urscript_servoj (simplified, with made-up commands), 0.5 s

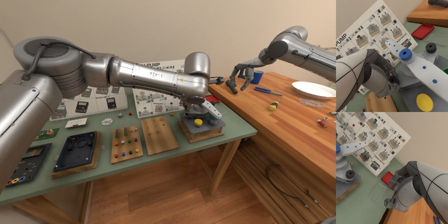R joints 61 87 -39 103 91 -70 16, 651 -448 198, 0 0 -100, 95 31 0, 30, tips 15 28 134, 25 74 135, 7 74 136, -11 44 72. L joints 108 19 -85 97 70 -81 102, 610 -188 136, 0 -1 -100, -100 5 0, 14, tips 16 -36 134, 26 -65 135, 6 -67 135, -11 -44 67. Torso joints 596. Base. Camera 142 -18 460, 80 -13 -59, -16 -99 0
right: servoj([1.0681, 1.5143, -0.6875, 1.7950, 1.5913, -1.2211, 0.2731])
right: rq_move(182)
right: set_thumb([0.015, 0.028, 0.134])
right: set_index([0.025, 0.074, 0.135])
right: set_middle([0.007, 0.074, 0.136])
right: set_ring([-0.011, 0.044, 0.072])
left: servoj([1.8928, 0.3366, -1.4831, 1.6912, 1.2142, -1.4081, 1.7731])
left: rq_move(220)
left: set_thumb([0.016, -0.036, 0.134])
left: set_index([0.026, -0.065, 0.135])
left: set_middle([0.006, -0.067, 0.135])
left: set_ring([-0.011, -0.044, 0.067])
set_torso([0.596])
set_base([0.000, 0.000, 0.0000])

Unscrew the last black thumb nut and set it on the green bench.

right: servoj([1.0720, 1.5123, -0.6879, 1.7964, 1.5894, -1.2245, 0.2767])
right: rq_move(183)
right: set_thumb([0.015, 0.028, 0.135])
right: set_index([0.025, 0.073, 0.135])
right: set_middle([0.007, 0.074, 0.135])
left: servoj([1.9731, 0.1476, -1.4900, 1.4230, 1.4394, -1.7507, 2.2457])
left: rq_move(254)
left: set_thumb([0.018, -0.062, 0.124])
left: set_index([0.023, -0.052, 0.130])
left: set_middle([0.006, -0.053, 0.129])
left: set_ring([-0.011, -0.046, 0.061])
set_base([0.000, 0.000, 0.0001])
